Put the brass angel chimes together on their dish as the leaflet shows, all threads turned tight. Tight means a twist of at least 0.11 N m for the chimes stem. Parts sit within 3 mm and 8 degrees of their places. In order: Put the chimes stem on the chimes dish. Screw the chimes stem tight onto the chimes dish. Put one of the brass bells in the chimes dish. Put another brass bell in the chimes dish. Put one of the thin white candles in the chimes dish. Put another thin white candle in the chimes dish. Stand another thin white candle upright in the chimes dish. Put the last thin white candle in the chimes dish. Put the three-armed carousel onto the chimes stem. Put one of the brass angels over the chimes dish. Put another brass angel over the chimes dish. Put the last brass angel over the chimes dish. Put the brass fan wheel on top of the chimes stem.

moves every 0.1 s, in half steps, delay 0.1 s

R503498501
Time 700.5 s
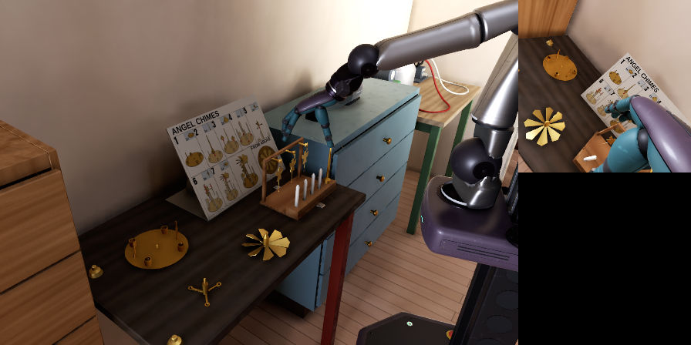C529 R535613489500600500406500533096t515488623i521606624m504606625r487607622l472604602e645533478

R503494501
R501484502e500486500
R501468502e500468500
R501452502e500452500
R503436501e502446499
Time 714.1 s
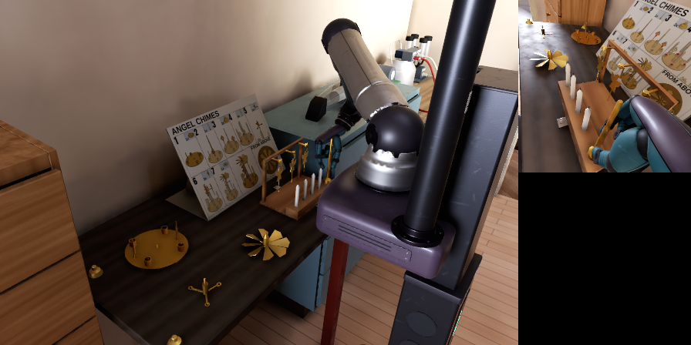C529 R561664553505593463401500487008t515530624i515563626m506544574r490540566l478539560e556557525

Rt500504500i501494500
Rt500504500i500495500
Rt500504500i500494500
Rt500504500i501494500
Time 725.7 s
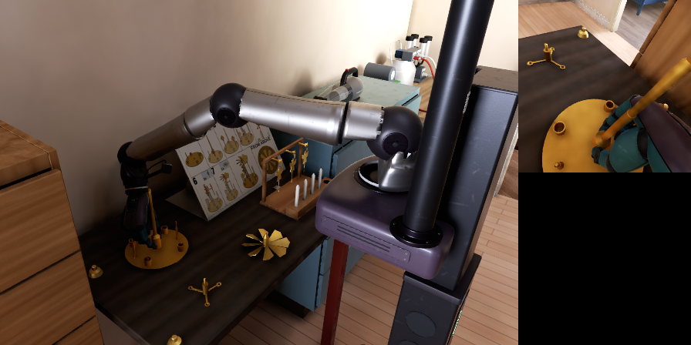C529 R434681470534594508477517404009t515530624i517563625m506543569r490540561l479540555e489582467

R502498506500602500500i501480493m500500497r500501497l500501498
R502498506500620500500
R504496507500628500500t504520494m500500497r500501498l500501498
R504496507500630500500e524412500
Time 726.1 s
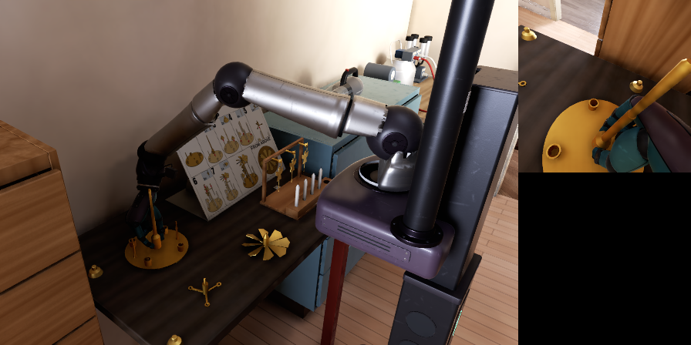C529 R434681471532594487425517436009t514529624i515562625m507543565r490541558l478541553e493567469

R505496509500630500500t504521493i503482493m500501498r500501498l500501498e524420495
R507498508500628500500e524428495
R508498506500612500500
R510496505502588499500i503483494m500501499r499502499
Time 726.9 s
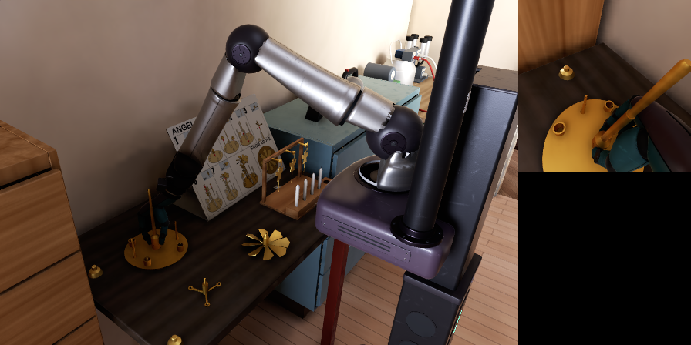C529 R434681471508594466404517523010t515529624i516563625m507545562r490543556l478542551e498552470

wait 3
Rt502511497i501490497
Rt500501500i500500501
Rt500498500i500502500
Rt500496500i500504500
Rt500495500i500506499m500500502r500499502l500499501
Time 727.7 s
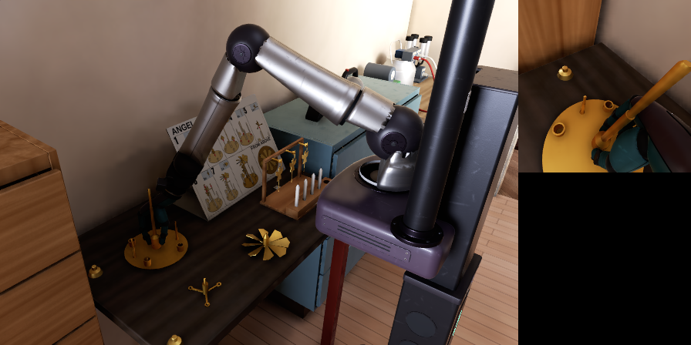C529 R434681471508594466404517523013t515527624i516565626m507545562r490543556l478542551e498552470

Rt500495500i499506500m500499506r501496504l501498505
Rt500498500i499503500r500499505l500499504
Rm500500506r500499503l501498504
R503498500500494500500m500500506r500501505l501499504
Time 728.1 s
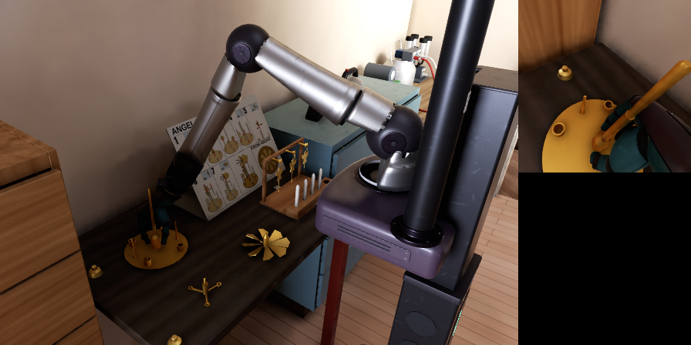C529 R434681471508594466404517523020t515523624i515571626m507544568r490541560l478540555e498552470

R504496502500482500500m500500502l501499504
R501496502500456500500m500500502
R499496498500424500500m499500502r500500502
R497498497500398500500l500500501e476554494
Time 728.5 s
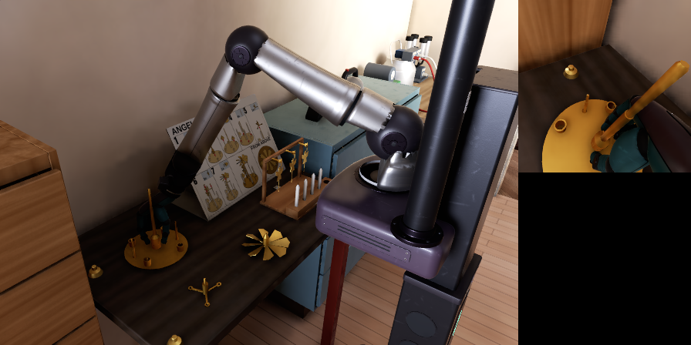C529 R434680471514594468402517505020t515523624i515570626m506544572r490541565l479539559e497554469

R497498497500382500500m500500502r500499501
R502500496500374500500r500499501
R503498495500370500500m500500501e472592498
R503498495502370499500
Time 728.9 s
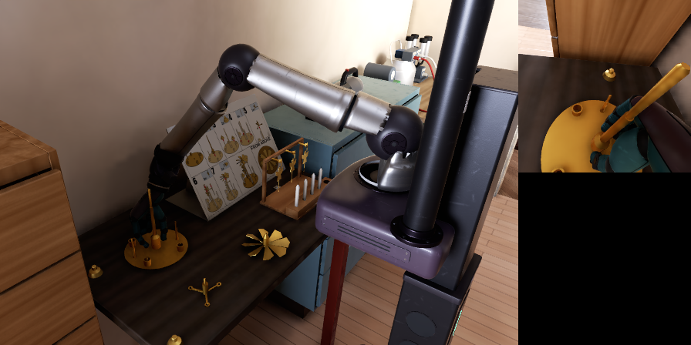C529 R434681471529594481415516450019t515523624i515570626m506544574r490540566l479539560e494562469

R505498493502372499500
R505498493502388499500
R505498496500414500500
R505498496500444500500
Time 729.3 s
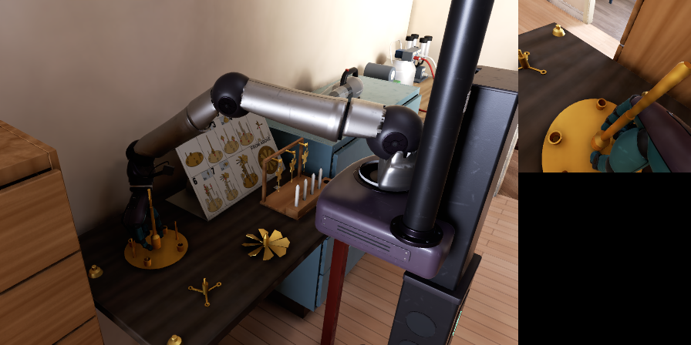C529 R434681471534594505464517408019t515523624i515570626m506544574r490540566l479539560e490577468

R504498499499470498500
hold
R503498500
hold
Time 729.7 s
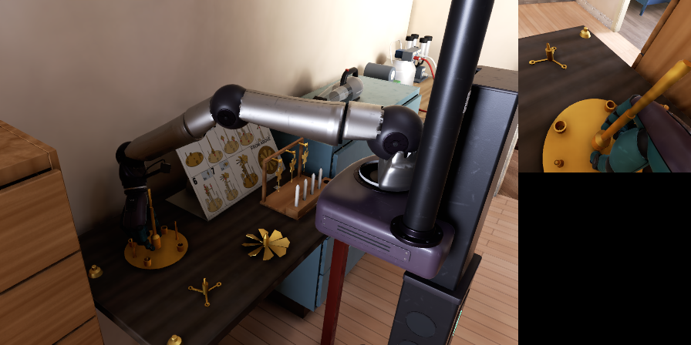C529 R434681471533594510482517403019t515523624i515570626m506544574r490540566l479539560e489583467

hold
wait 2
Rt500505500i500494500
hold
Rt500505500i500494500
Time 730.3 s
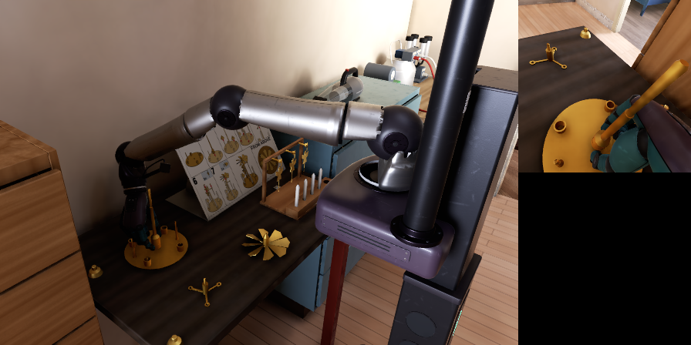C529 R434681471534594510482517403016t515525624i515568626m506544574r490540566l479539560e489583467

Rt500505500i500493500
Rt500504500i500498499
Rt500501500i500496499
Rt501508498i502489497m500500499r500500499l500500499
Rt502515495i503482494m500500497r500500497l501500497
R503498500501502502500t502520493i504478492
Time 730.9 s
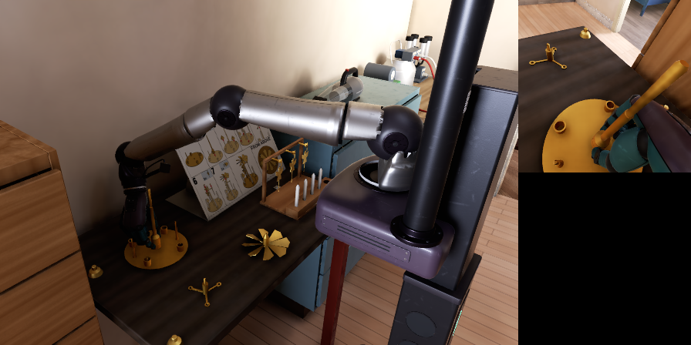C529 R434681470534594510482517403010t515529625i515564626m506544574r490540566l479539559e489583467

R504498502500512500500m500500497r500500497l501501497
R503496503500530500500i503478493m500500497r500500497l501500497
R502498506500562500500m500500497r500500497l500500498e509450508
R502498506500594500500t503519494i503478492m500500497r500500497l500500498
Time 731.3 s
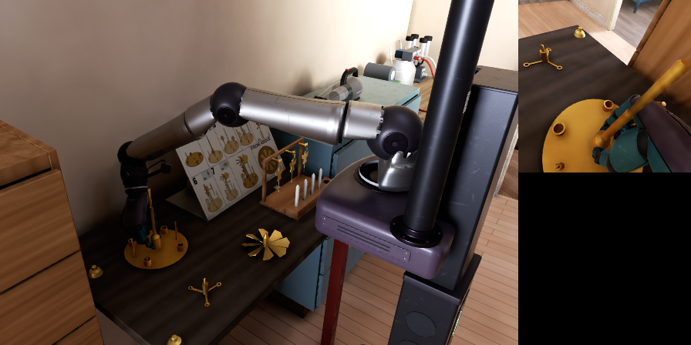C529 R434681470535594505469517406009t514530624i515563626m506544569r490540561l479539555e490580468

R505498509500618500500
R506498510500630500500i504479492m500500497r500501497l500501498e526398509
R508498509500636500500e527402503
R509498508500636500500e529408496
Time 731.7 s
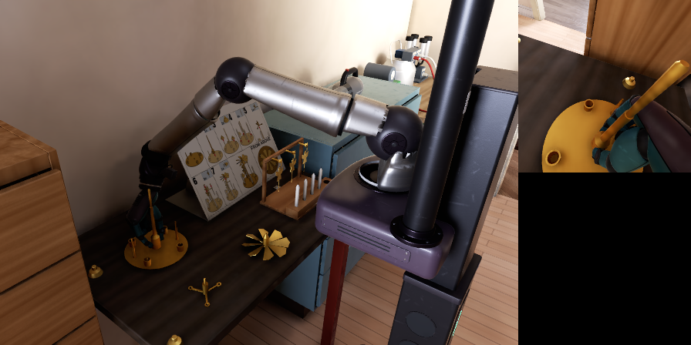C529 R434681471532594485423517438009t514529624i516562626m506544567r490540558l479540553e492569469

R511498506500636500500i503480493m500500497r499501499l500501499e530418498
R511498506500630500500e530430504
R511498504502606499500t506521494i502481493r500501499l500501499e525448508
R511498501500578497500
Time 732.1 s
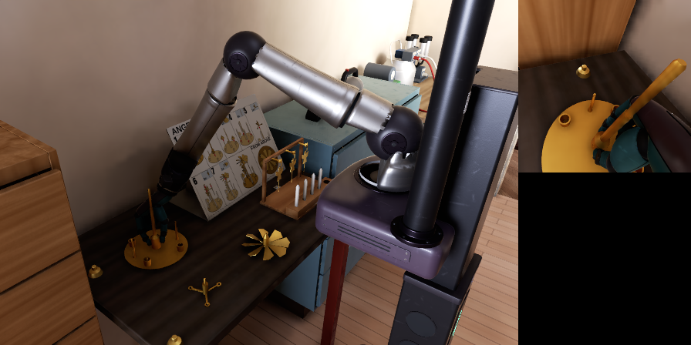C529 R434681471514594467401516505009t513529624i518562626m506544564r490541557l478541552e497555470

R508498501500546497500
Rt506521493m500501499r499501499
hold
hold
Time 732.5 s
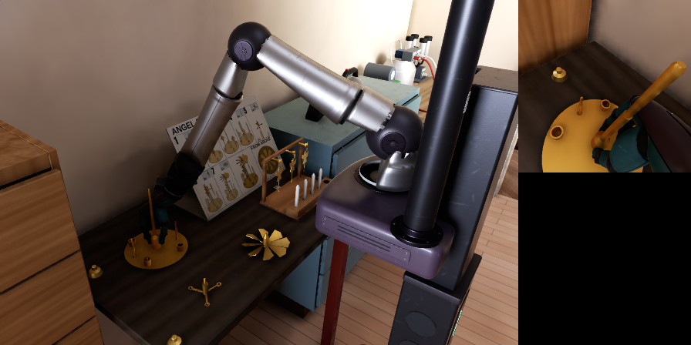C529 R434681471506593465406517531009t514529624i517562626m506545563r490542556l478541551e499551471

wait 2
Rt503510497i501490497
Rt501500500i500499500
Rt500498500i500502500
Rt500496500i500504500
Rt501493500i500507499m500499503r500499502l500499502
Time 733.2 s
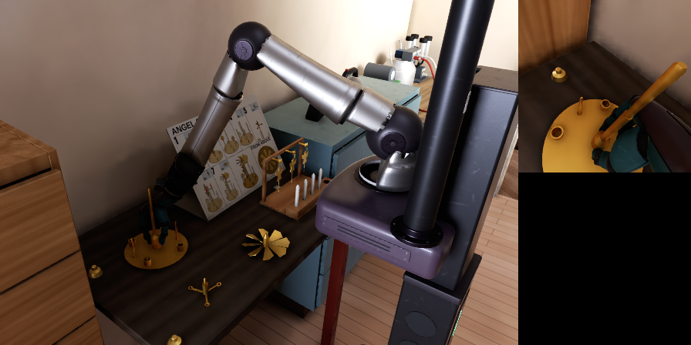C529 R435681471506593465407517531014t514527624i517566626m506545562r489542556l478541551e499551471

Rt501495500i499507499m500499506r501497503l500499504
Rt501498500i499504499r500499506l500499503
Ri499500500m500500506r500499504l501499505
R502498499501494502500m500500506
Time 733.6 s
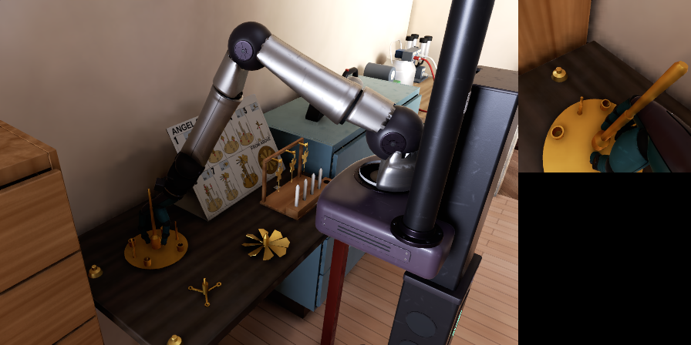C529 R435681471506593465407518531021t515522624i516572625m506544568r490540561l478540555e499551471

R502498499501482502500m500499505r500500502l501499504
R499498498501456502500r500500502l500500502
R497498497500424500500r500500502
R497500497500398500500r500500502
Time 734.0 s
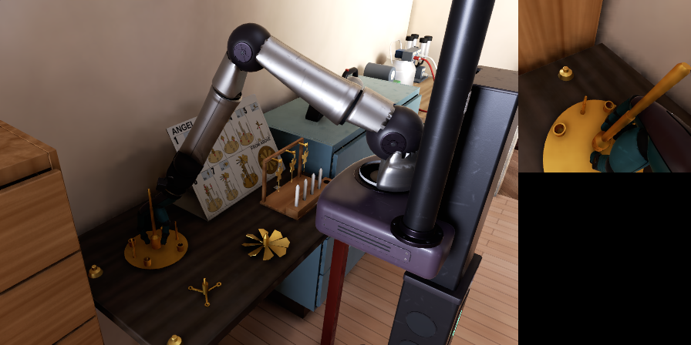C529 R434680471510594467403516518019t515523624i515571625m506543574r490540564l478539559e499552471

R500500494502380499500r500500502e470566489
R500500494502374499500
R502498493502370499500
R503498495500370500500
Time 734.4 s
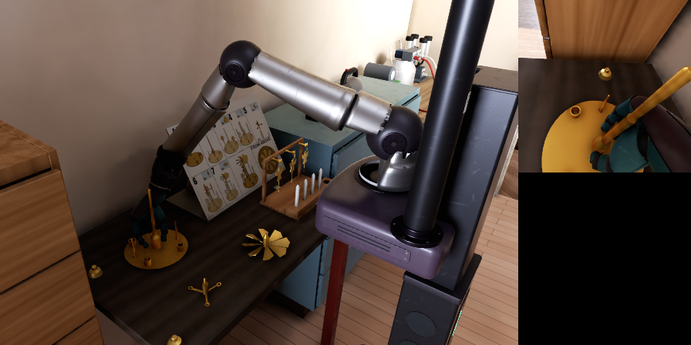C529 R434681470527594479411516457019t515523624i515571625m506543574r490540566l478539559e495560470

R503498495500372500500
R503498495499388498500
R503498495500412497500
R506498498500442497500
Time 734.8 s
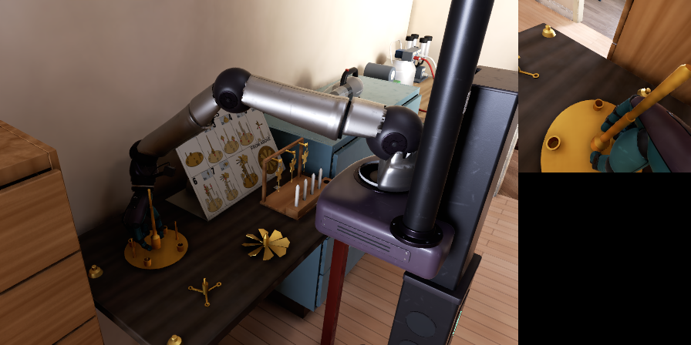C529 R434681470534594501457517411019t515523624i515571625m506543574r490540566l478539559e491574469

hold
hold
hold
hold
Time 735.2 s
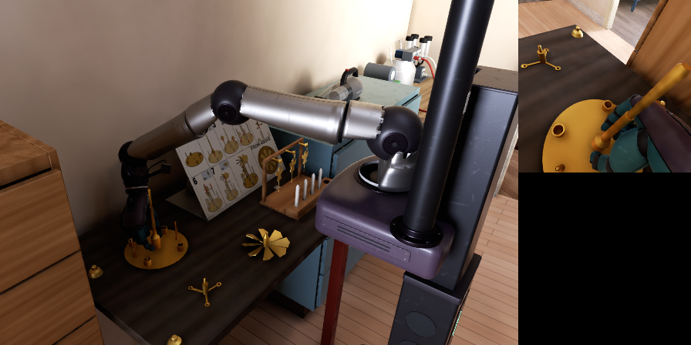C529 R434681470534594508475517405019t515523624i515571625m506543574r490540566l478539559e490581468

R502498499
hold
Rt500505500i499495500
hold
Ri500495500
Rt500504500i501494500
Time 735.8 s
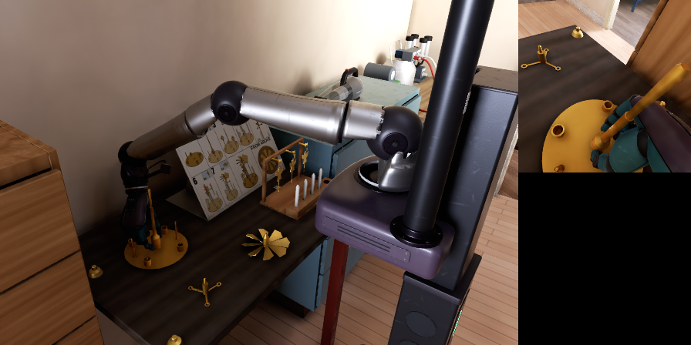C529 R434681470534594508475517405014t515526624i515567626m506543574r490540566l478539559e490581468

Rt500499500i501494500
Ri500494500
Rt501508498i501493498
Rt502517496i502487495m500500497r500500497l501500498
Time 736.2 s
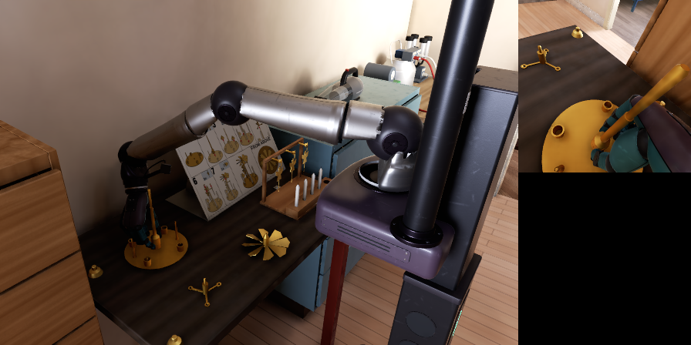C529 R434681470534594508475517405012t515526625i515563626m506543574r490540566l478539559e490581468

Rt502523493i503482492
Rm500500497r500500497l501501497
R503498500500506503500i503481493m500500497r500500497e498496494
R501498502501518502500m500500497l501500498
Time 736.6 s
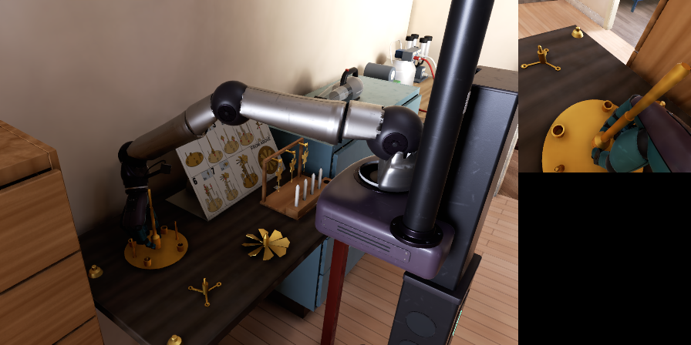C529 R434681470534594508475517405009t515529624i515562625m507543571r490540563l479540557e490581468

R501498502500544500500m500500497r500500497l500500498
R501498504500576500500
R501498507500604500500m500500497r500501497l500500498
R502498509500620500500e523408512
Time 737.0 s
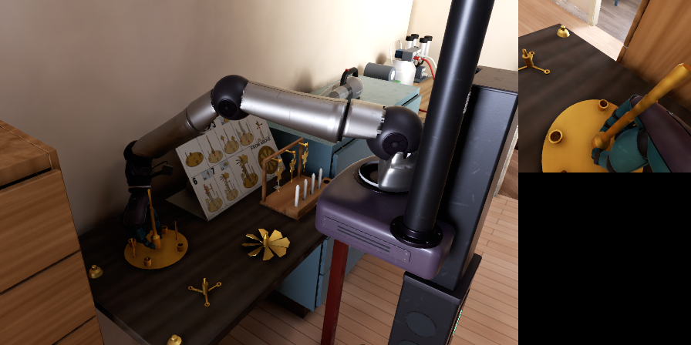C529 R434681470535594501457517411009t515528624i515562625m507543568r490540560l479540554e490577468

R505498509500626500500m500500497r500501498l500501498e524410503
R507498508500630500500
R507498508500630500500
R508498506500630500500i503483494m500501498r500501499l500501499
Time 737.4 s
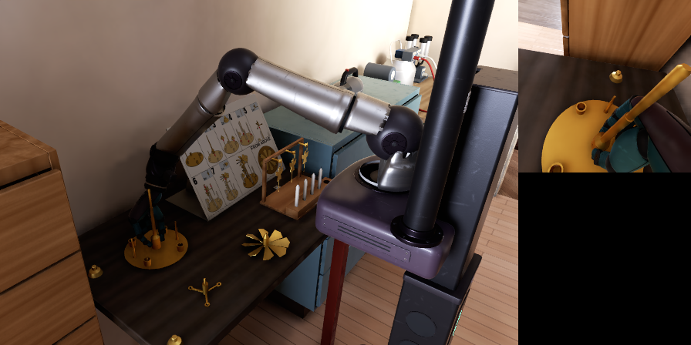C529 R434681470528594479411517457010t514528624i516561625m507544564r490541557l478541552e494562470

R510498505500614500500e526446509
R511498504500588500500
R510498502502556499500t504522493m500501500r499501499
R507498502502530499500
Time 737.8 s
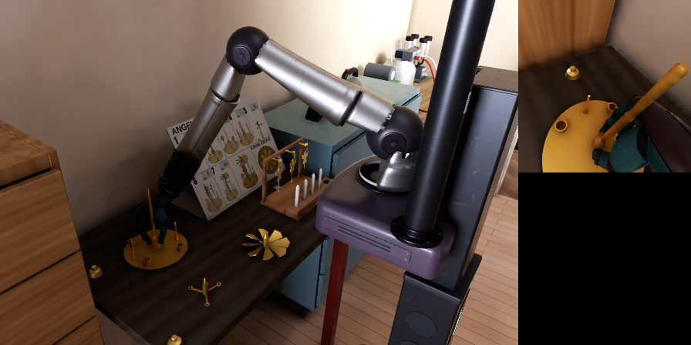C529 R434681471508593465404517522010t513528624i516561625m507545563r490542557l478542551e499552472

hold
hold
hold
hold
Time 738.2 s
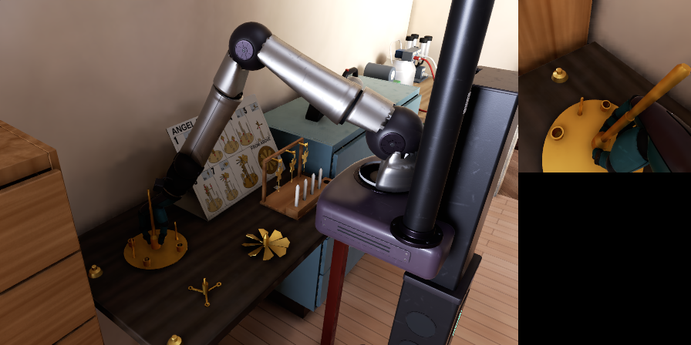C529 R434681471506594465406517531010t514529624i516562625m507545563r489542556l478542551e500551473

Rt504516496i502486496
Rt501505499i500495499
Rt500499500i500501500
Rt500497500i500503500
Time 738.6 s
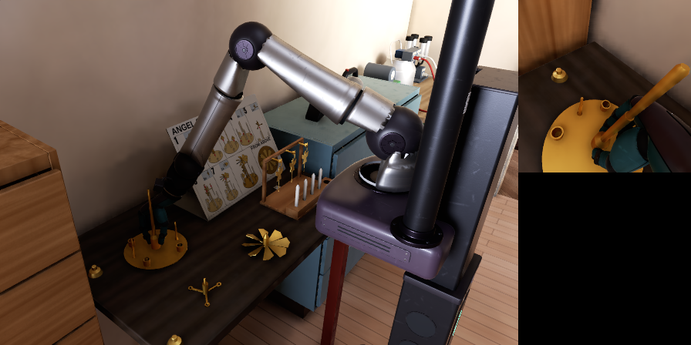C529 R434681471506594465406517531012t514527624i516563626m507545563r489542556l478542551e500551473

Rt500495500i500505500
Rt501494500i500507500m500498503r500500503l501498503
Rt501497500m500498507r500499504l500499503
Rt501500500i500503500m500499508r500498507l500499504
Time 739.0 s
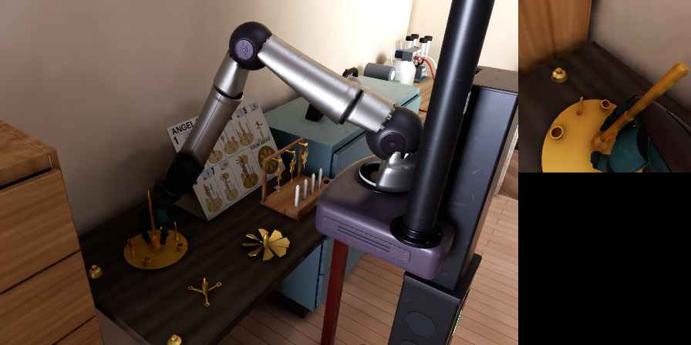C529 R434681471506594465406517531020t515522624i516570626m507543566r490542559l478541554e500551472

R502500499500498500500i499500500m499500506r500500504
R503500500500488500500m499500505r500500504l501498504
R503500500500472500500m500500502
R500498500498440501500m500500502r500500502l501499503
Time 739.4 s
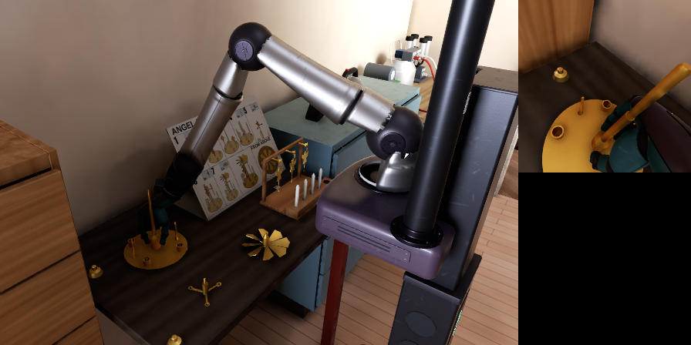C529 R434681471507594466406517528019t515523624i515571626m506543573r490541563l478539557e500552472

R497498497500410500500r500500502
R497500497500388500500e472558492
R499500496502376499500r500499501
R502500496502372499500
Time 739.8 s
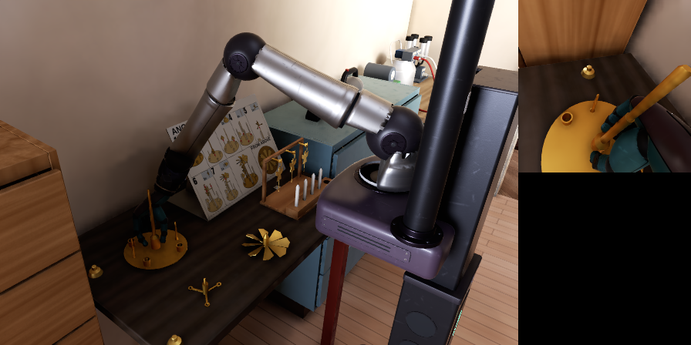C529 R433681471521594473403516482019t515523624i515571626m506543574r490541566l479539559e497556471

R502498496500372500500
R503498495500372500500e472602492
R503498495500378500500
R503498495502400499500
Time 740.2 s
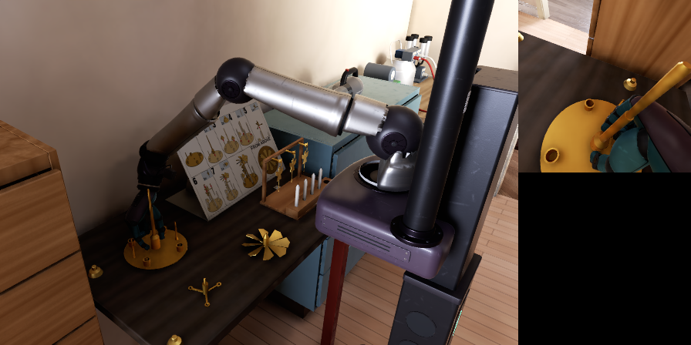C529 R433681470534594496445517418019t515523624i515571626m506543574r490540566l479539559e491573470

R505498496500428497500
R504498499499458498500
R504498499
hold
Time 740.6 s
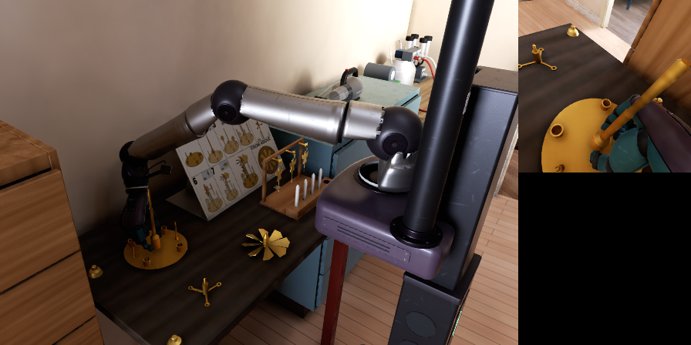C529 R433681470534594507472517405019t515523624i515571626m506543574r490540566l479539559e490581468

R504498499500498500500
R503498500
R503498500
Rt500504500i500493499
hold
